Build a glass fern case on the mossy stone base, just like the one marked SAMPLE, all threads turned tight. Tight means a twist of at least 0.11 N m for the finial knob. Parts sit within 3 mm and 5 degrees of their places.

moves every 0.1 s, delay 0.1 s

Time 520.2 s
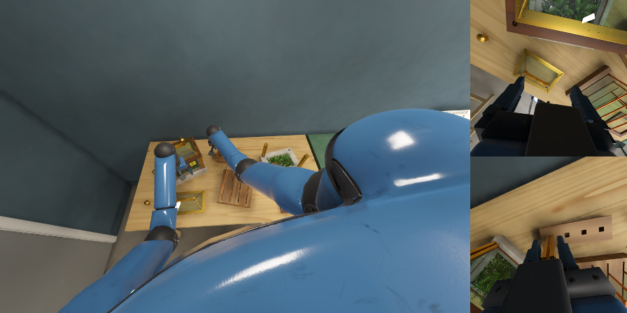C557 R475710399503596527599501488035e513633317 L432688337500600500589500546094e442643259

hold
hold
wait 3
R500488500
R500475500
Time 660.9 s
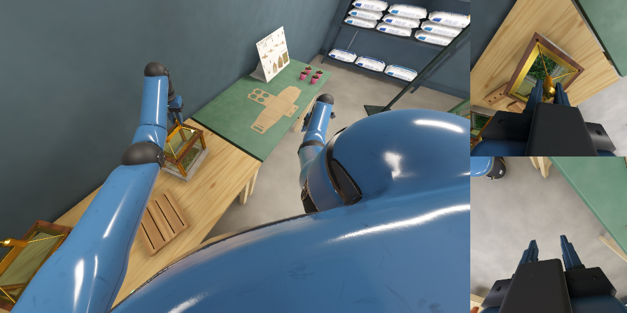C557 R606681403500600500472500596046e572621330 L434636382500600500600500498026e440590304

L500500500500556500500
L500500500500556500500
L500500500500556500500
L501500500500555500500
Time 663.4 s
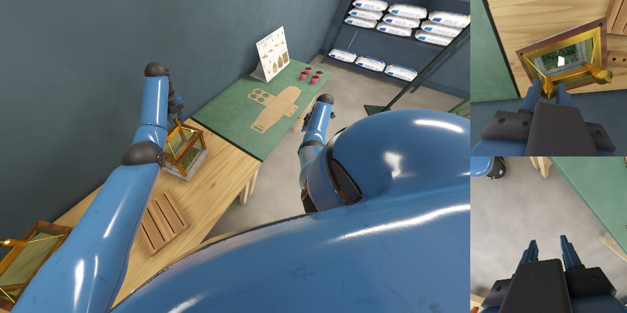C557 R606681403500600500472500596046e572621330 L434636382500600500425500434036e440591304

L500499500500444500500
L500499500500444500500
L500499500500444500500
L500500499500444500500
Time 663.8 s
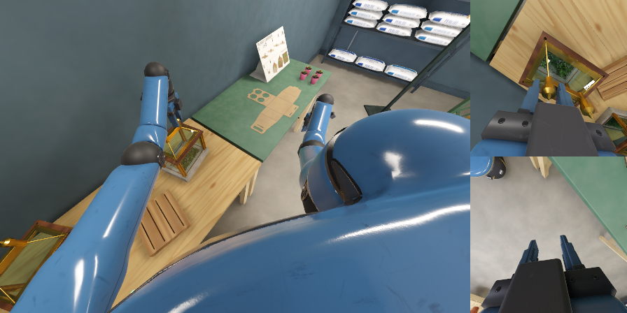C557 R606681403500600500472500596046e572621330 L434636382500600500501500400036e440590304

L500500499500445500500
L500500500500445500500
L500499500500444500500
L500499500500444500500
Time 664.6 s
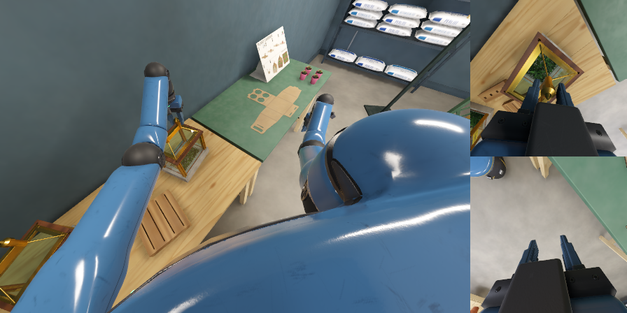C557 R606681403500600500472500596046e572621330 L434636382500600500600500505036e440591303

L500499500500445500500
L500500500500444500500
L500500499500444500500
L500499499501444500500
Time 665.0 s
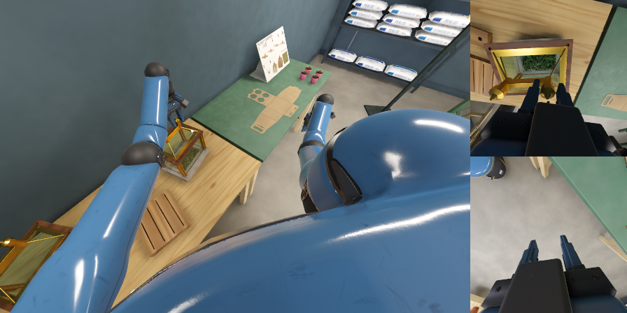C557 R606681403500600500472500596046e572621330 L434636382500600500553500585036e440590304

L500499500501444500500
L500500500500448500464
L500500500500468500500
hold
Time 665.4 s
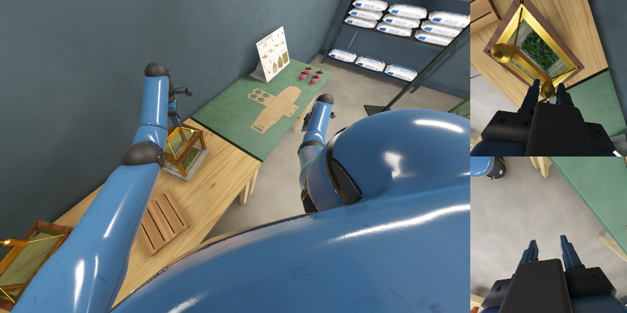C557 R606681403500600500472500596046e572621330 L434636382500600500478500598036e440591304

L500500499500499500500
hold
hold
L500500500500504500500
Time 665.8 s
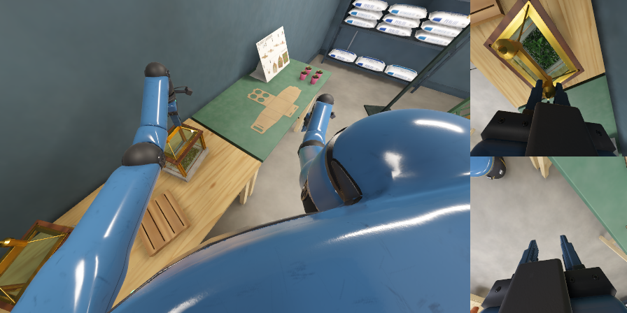C557 R606681403500600500472500596046e572621330 L434636382500600500474500597026e440591303

L500500500500524500500
L500500500500545500500
L500500500500554500500
L500500500500555500500
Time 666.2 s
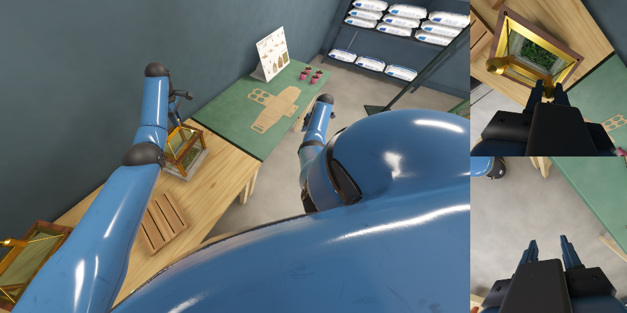C557 R606681403500600500472500596046e572621330 L434636382500600500510500600026e440591303

L500500500500556500500
L500500500499556500500
L500500500499556500500
L500500500500556500500
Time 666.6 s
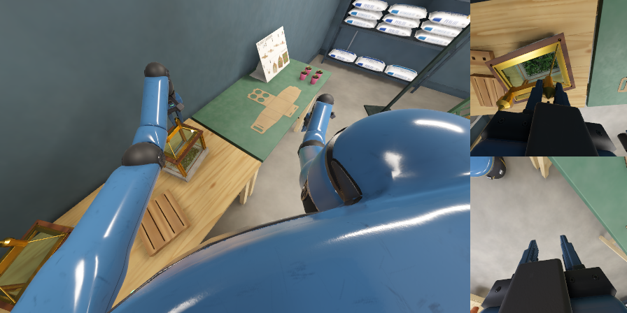C557 R606681403500600500472500596046e572621330 L434636382500600500581500558026e440591304

L500500500500556500500
L500500500500556500500
L500500500500556500500
L500500500500556500500
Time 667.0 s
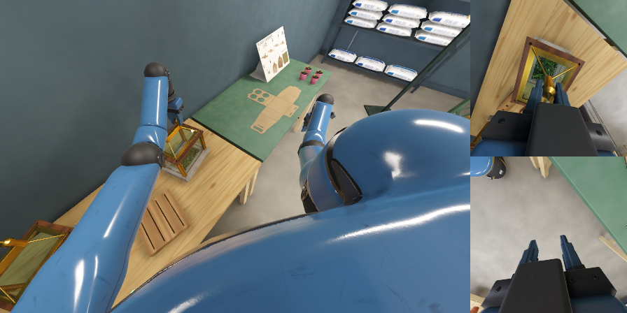C557 R606681403500600500472500596046e572621330 L434636382500600500594500466026e440591304

L500500500500556500500
L500500500500556500500
L500500500500556500500
L501500500500556500500
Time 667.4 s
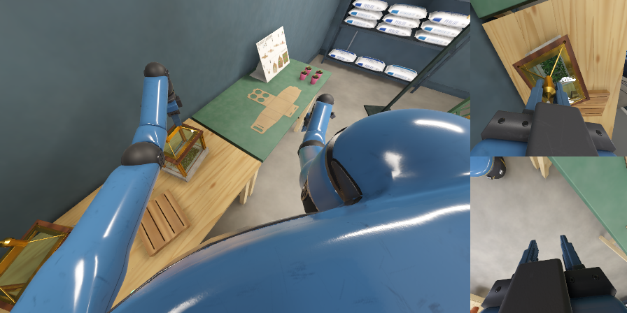C557 R606681403500600500472500596046e572621330 L433636382500600500536500407026e440591304

L501500500500556500500
L501500500500556500500
L500500500500556500500
L500500500500555500500
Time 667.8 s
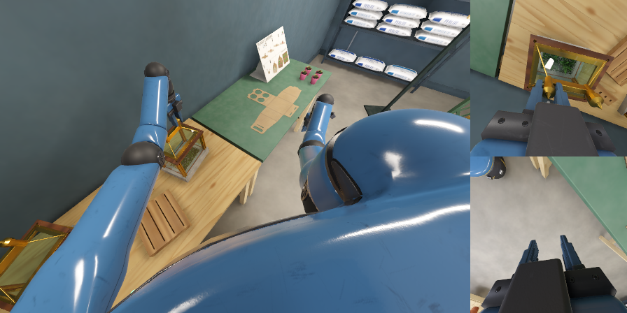C557 R606681403500600500472500596046e572621330 L434636382500600500453500412026e440590304

L500500500500555500500
L500500499500552500500
L500500499500533500500
hold
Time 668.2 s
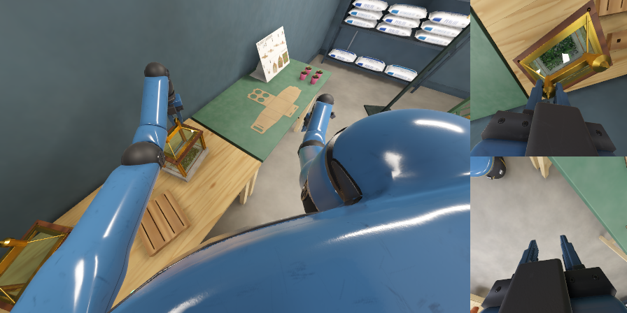C557 R606681403500600500472500596046e572621330 L433636382500600500404500470026e440590304

hold
L500500500500500500500
hold
hold
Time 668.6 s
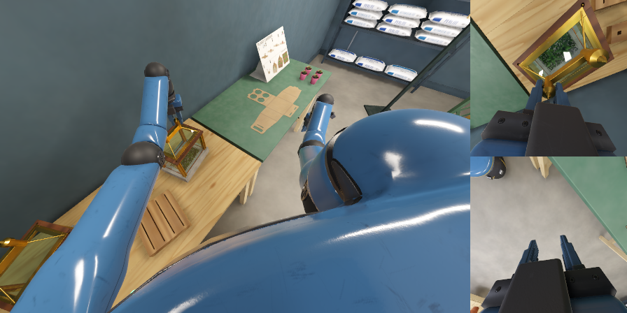C557 R606681403500600500472500596046e572621330 L433636382500600500403500474026e440590304

L500500499500500500510
hold
hold
hold
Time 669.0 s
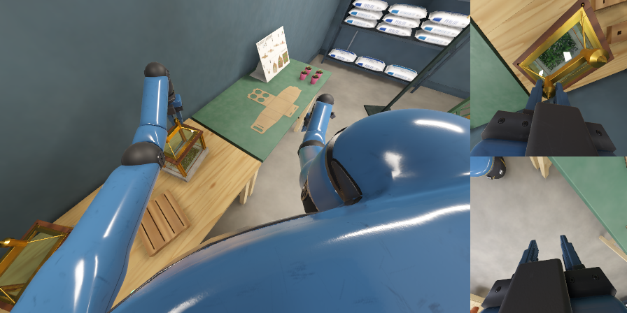C557 R606681403500600500472500596046e572621330 L433636382500600500403500474026e440591303

hold
L500499500
L500499500500496500500
L500499500500475500500
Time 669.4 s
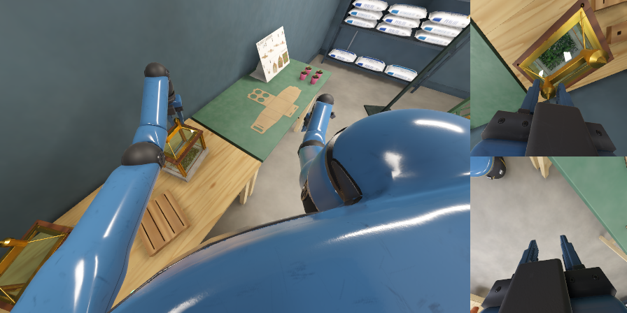C557 R606681403500600500472500596046e572621330 L433636382500600500404500474036e440591304

L500500500500453500500
L500500500500444500500
L500499500500443501500
L500499500500442501500
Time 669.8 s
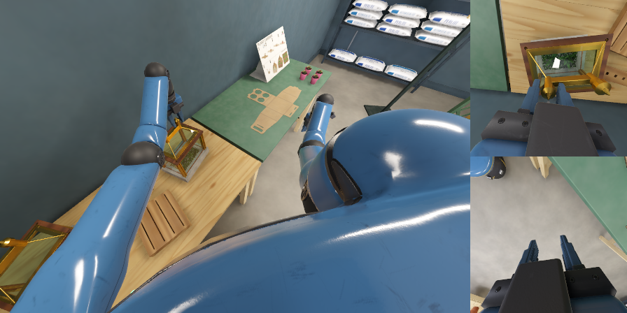C557 R606681403500600500472500596046e572621330 L433636382500600500443500418036e440590304

L501500499500442500500
L500500499500442500500
L500500500500442500500
L500499500501442500500
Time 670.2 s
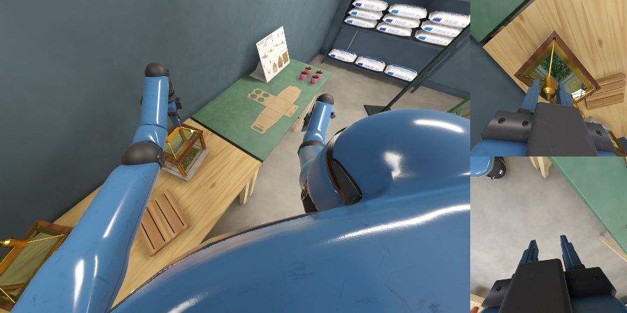C557 R606681403500600500472500596046e572621330 L434636382500600499517499401036e440590304

L500500499500442500500
L500500499500442500500
L500499500500442500500
L500499500500442500500
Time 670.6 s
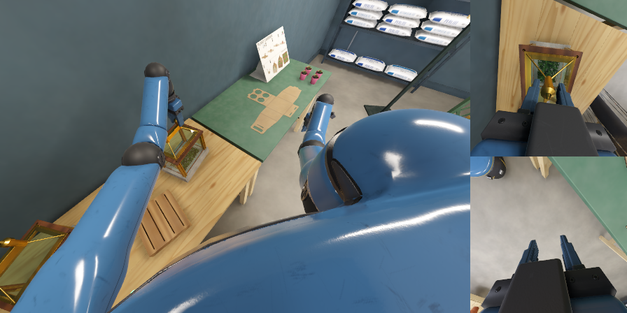C557 R606681403500600500472500596046e572621330 L434636382500600500587500451036e440591303

L500499500500442500500
L500500500500442500500
L500500500500443500500
L500499499501442500500
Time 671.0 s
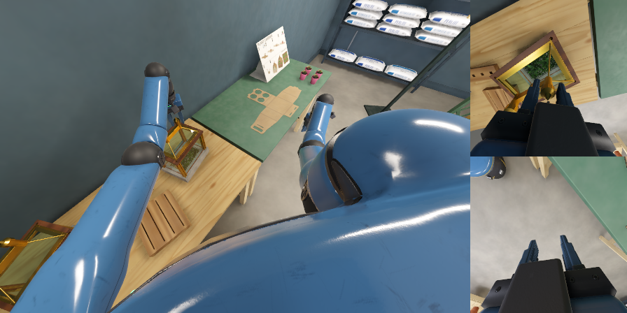C557 R606681403500600500472500596046e572621330 L434636382500600500588500547036e440590304

L500499499501442500500
L500500500500442500500
L500500500500442500500
L500500500500442500500
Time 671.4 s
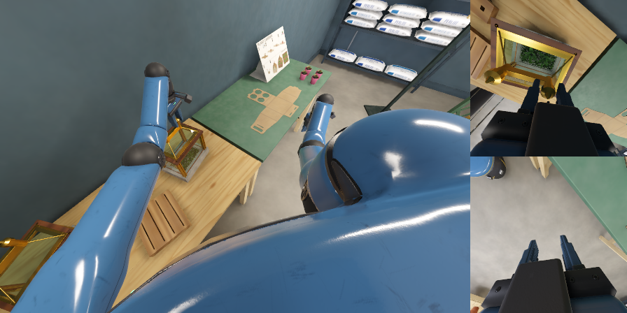C557 R606681403500600500472500596046e572621330 L434636382500600500519500598036e440591303

L500500500500446500464
L500499500500467500500
L500499499500489500500
hold
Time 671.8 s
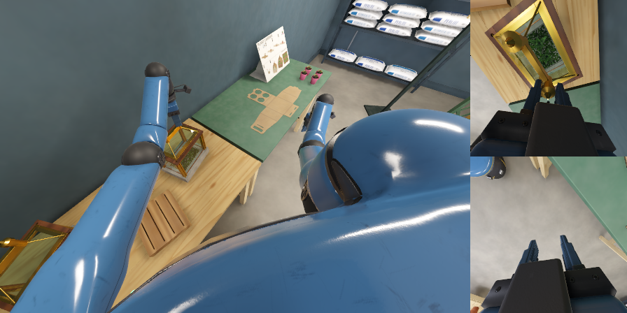C557 R606681403500600500472500596046e572621330 L434636382500600500458500591027e440590304

hold
hold
L500500500500504500500
L500500500500525500500
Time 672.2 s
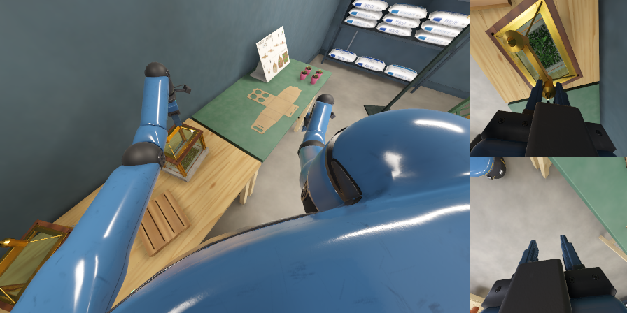C557 R606681403500600500472500596046e572621330 L434636382500600500458500591026e440591303

L500500500500547500500
L500500500500556500500
L500500500500557500500
L500500500500558500500
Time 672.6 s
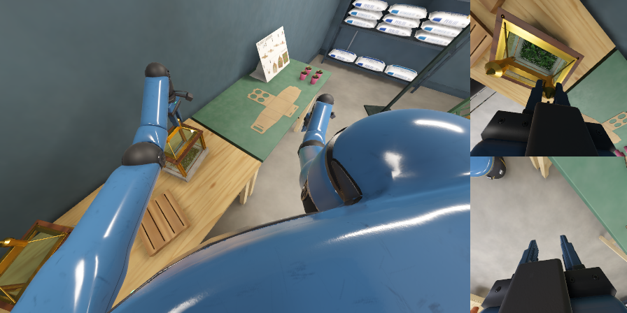C557 R606681403500600500472500596046e572621330 L434636382499600500515500599026e440591304

L499500500500558500500
L499500500500558500500
L500500500500558500500
L500500500500558500500
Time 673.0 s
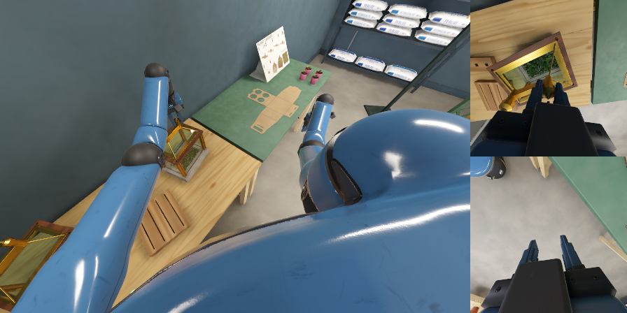C557 R606681403500600500472500596046e572621330 L433636382500600500591500541026e440591303

L500500500499558500500
L500500500499558500500
L500500500500558500500
L500500500500558500500
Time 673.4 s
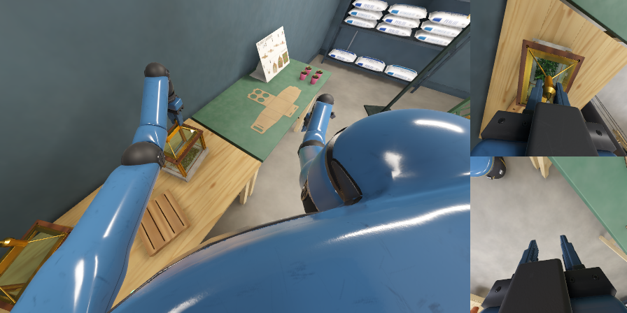C557 R606681403500600500472500596046e572621330 L433636382500600500594500465026e440590304

L500500500500558500500
L501500500500558500500
L501500500500558500500
L500500500500558500500
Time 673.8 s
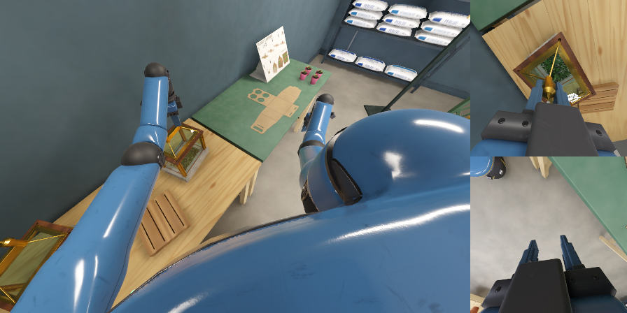C557 R606681403500600500472500596046e572621330 L434636382500600500521500402026e440591304

L500500499500558500500
L500500499500558500500
L501500499499558500500
L500500500500558500500
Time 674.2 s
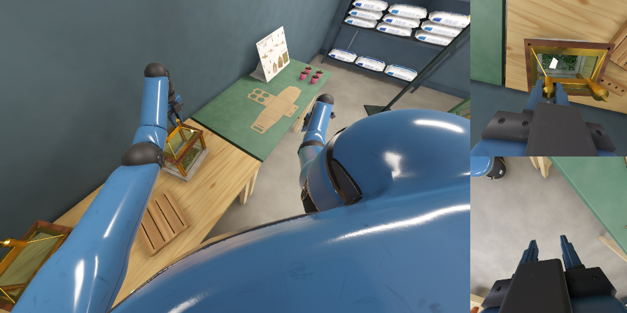C557 R606681403500600500472500596046e572621330 L433636382500600500437500422026e440591303

L500500499500554500500
L500500499500534500500
hold
L500500500500503500500
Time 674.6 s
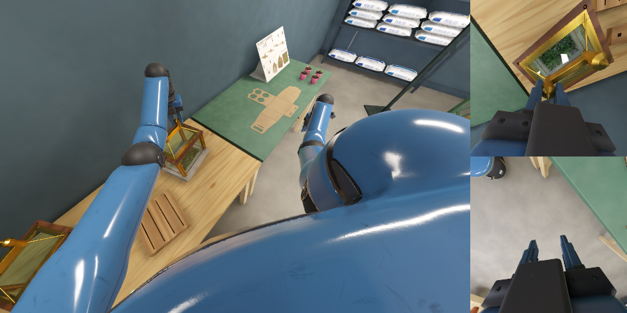C557 R606681403500600500472500596046e572621330 L433636382500600500404500473026e440591304

hold
hold
L499500500500498500500
L499500499500496500518
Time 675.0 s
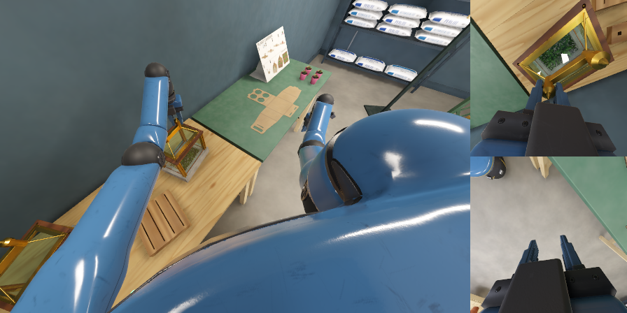C557 R606681403500600500472500596046e572621330 L434636382500600500403500474026e440591304

hold
hold
hold
hold
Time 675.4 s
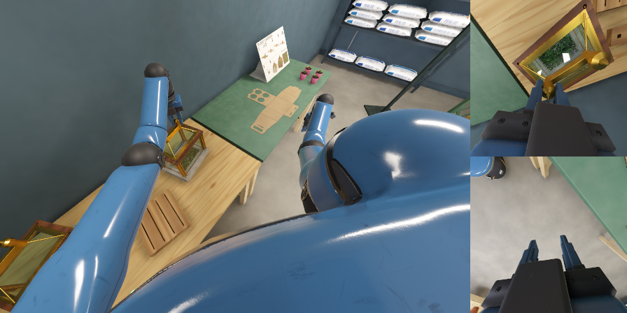C557 R606681403500600500472500596046e572621330 L433636382500600500404500471026e440591303

L500499500
hold
hold
hold
L500491501504500501500
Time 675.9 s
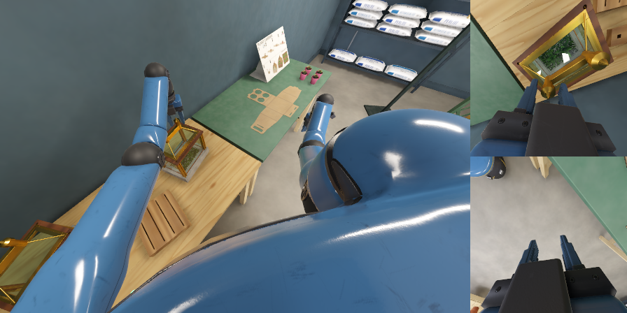C557 R606681403500600500472500596046e572621330 L433636382500600500404500470044e440591303

L500482502509500501500
L500476501513499501500
L500473499516499501500
L500473492517500501500
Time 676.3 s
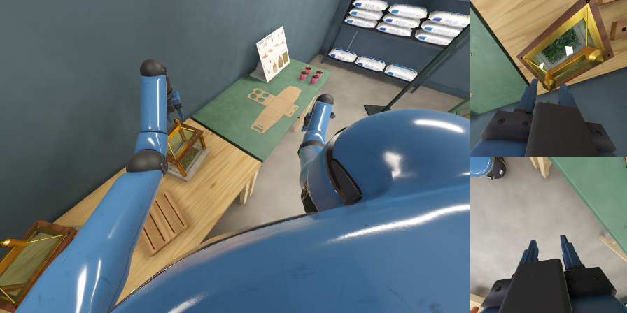C557 R606681403500600500472500596046e572621330 L433629383499599512405502470044e440598300

L501475485518500501500
L502480481518499501500
L502485478517499501500
L502488475516500501500
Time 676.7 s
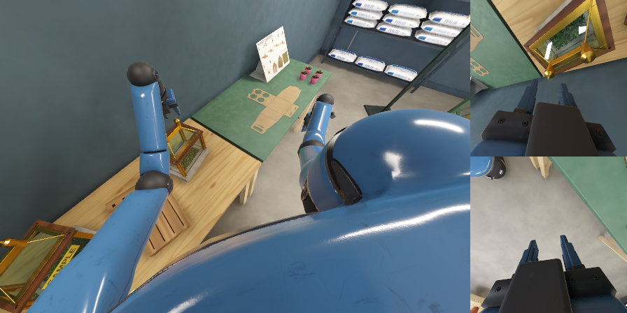C557 R606681403500600500472500596046e572621330 L434619378497593536405508471044e441614292

L502489474516500501500
L502488470515500501500
L503487466514501502500
L503489469509501502500
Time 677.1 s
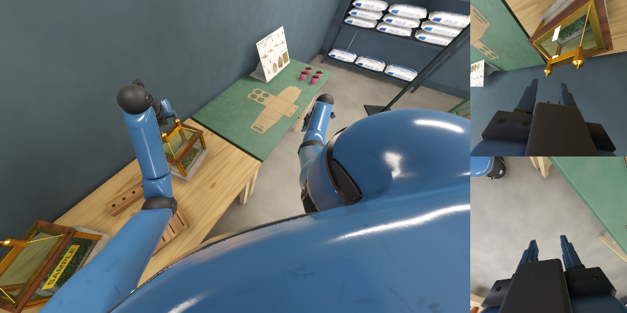C557 R606681403500600500472500596046e572621330 L435613365495580560405514473044e442628280

L502492475504501501500
L501496487
L500500497500500500500
hold
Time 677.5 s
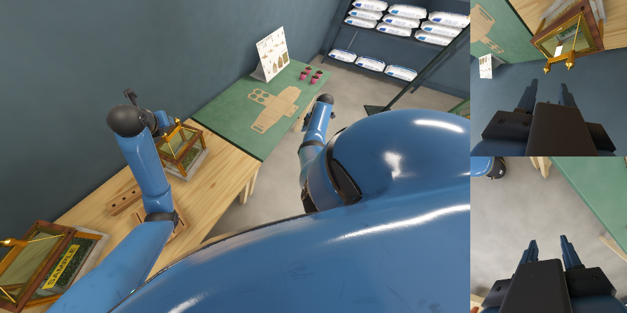C557 R606681403500600500472500596046e572621330 L436609355494573568404515476044e443634273

L500500500
hold
hold
hold
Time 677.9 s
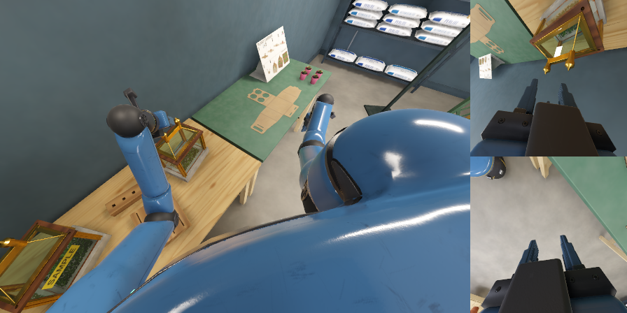C557 R606681403500600500472500596046e572621330 L436609355494573568404515476044e443634273

hold
hold
hold
hold
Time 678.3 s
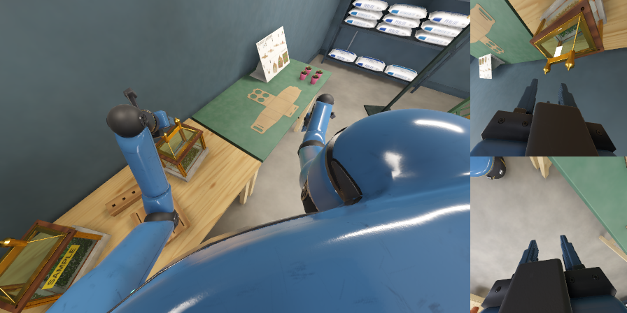C557 R606681403500600500472500596046e572621330 L436609355494574568404515476044e443634273

hold
hold
hold
hold
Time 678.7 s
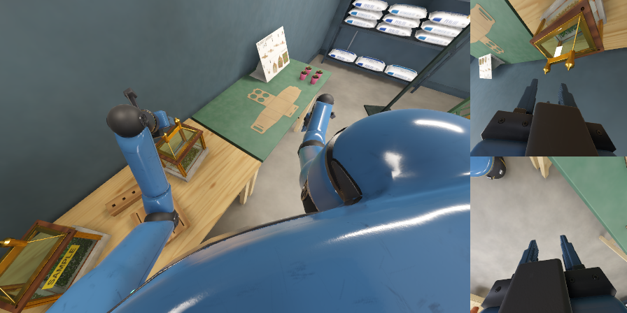C557 R606681403500600500472500596046e572621330 L436609355494574568404515476044e443634273

done
